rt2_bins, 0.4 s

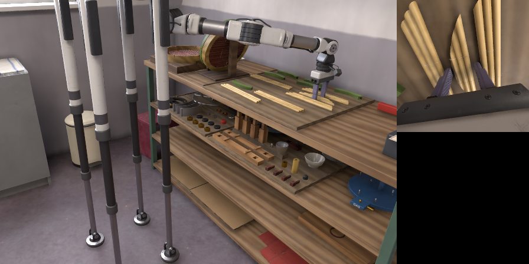R 764 -436 848, 0 0 -100, -100 1 0, 49. Base. Camera -531 -1285 1365, 53 73 -44, 81 -58 2

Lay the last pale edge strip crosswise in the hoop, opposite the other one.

0 128 128 128 128 128 128 188 128 128 128
